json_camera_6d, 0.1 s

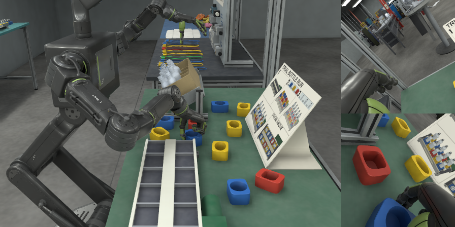R 83 88 1378, 1 92 40, 86 -21 46, 54, tips 15 13 124, 23 82 125, 6 82 125, -10 40 64, -21 39 58. L 107 -357 1644, 33 85 40, -94 35 2, 96, tips 15 12 123, 21 -106 124, 4 -106 125, -13 -107 122, -28 -104 102. Base. Camera 654, -2 -92 -39
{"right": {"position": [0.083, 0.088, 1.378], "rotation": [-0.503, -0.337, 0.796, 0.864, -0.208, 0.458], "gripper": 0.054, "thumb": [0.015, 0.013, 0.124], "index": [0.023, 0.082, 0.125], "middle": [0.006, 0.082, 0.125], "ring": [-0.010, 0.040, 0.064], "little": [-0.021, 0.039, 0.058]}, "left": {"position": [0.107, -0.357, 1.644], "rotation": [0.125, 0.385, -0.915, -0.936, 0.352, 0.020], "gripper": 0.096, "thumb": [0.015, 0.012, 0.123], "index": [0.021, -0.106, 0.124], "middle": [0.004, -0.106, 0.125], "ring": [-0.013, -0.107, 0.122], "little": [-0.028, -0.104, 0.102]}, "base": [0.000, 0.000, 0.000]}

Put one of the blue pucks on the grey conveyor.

{"right": {"position": [0.084, 0.077, 1.373], "rotation": [-0.503, -0.344, 0.793, 0.864, -0.206, 0.459], "gripper": 0.039, "thumb": [0.016, 0.036, 0.120], "index": [0.023, 0.068, 0.123], "middle": [0.006, 0.068, 0.122], "ring": [-0.010, 0.040, 0.061], "little": [-0.020, 0.040, 0.055]}, "left": {"position": [0.107, -0.357, 1.644], "rotation": [0.125, 0.384, -0.915, -0.936, 0.353, 0.020], "gripper": 0.096, "thumb": [0.015, 0.012, 0.123], "index": [0.021, -0.106, 0.124], "middle": [0.004, -0.106, 0.125], "ring": [-0.013, -0.107, 0.122], "little": [-0.028, -0.104, 0.102]}, "base": [0.000, 0.000, 0.000]}
